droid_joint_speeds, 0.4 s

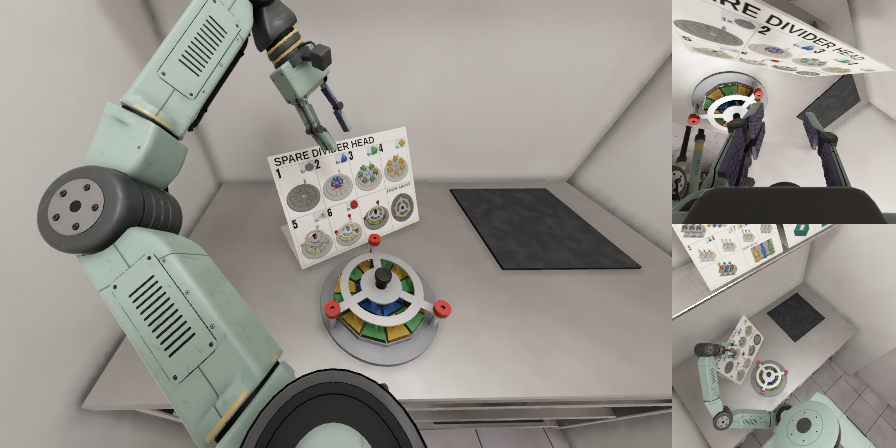R joints -54 110 59 77 48 104 92, 710 -12 330, 0 -51 -86, 69 -62 37, 50. Torso joints 595. Base. Camera 239 -2 510, 73 -2 -68, -2 -100 0

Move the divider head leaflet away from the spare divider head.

[0.07, 0.01, 0.15, -0.36, -0.08, -0.01, -0.41, 0.59, 0.000, 0.000, 0.000, 0.000]
